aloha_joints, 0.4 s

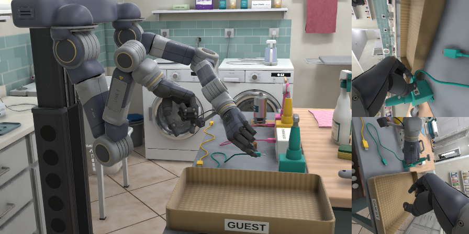R joints 6 21 17 134 19 -115 -58, 402 -269 193, 27 -33 -90, 77 64 0, 16, tips 15 25 124, 15 69 125, 6 43 74, -10 40 66, -22 39 60. L joints 13 69 -98 79 33 -29 -14, 573 -113 87, 72 -3 -69, 4 100 0, 3, tips 17 -34 124, 16 -58 126, 7 -45 62, -10 -43 55, -22 -42 50. Torso joints 636. Base. Camera 642 -1280 517, -24 93 -27, 97 24 -2
[0.220, 1.207, -1.707, 1.374, 0.574, -0.507, -0.248, 0.03, 0.017, -0.034, 0.124, 0.016, -0.058, 0.126, 0.007, -0.045, 0.062, -0.010, -0.043, 0.055, -0.022, -0.042, 0.050, 0.109, 0.374, 0.293, 2.335, 0.325, -2.015, -1.020, 0.16, 0.015, 0.025, 0.124, 0.015, 0.069, 0.125, 0.006, 0.043, 0.074, -0.010, 0.040, 0.066, -0.022, 0.039, 0.060, 0.636, 0.000, 0.000, 0.000]

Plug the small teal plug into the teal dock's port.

[0.197, 1.173, -1.763, 1.233, 0.600, -0.334, -0.315, 0.00, 0.019, -0.046, 0.121, 0.018, -0.045, 0.121, 0.007, -0.045, 0.063, -0.010, -0.044, 0.056, -0.022, -0.042, 0.050, 0.109, 0.373, 0.293, 2.334, 0.325, -2.014, -1.020, 0.16, 0.015, 0.026, 0.124, 0.016, 0.068, 0.125, 0.006, 0.043, 0.075, -0.010, 0.040, 0.065, -0.021, 0.039, 0.060, 0.637, 0.000, 0.000, 0.000]
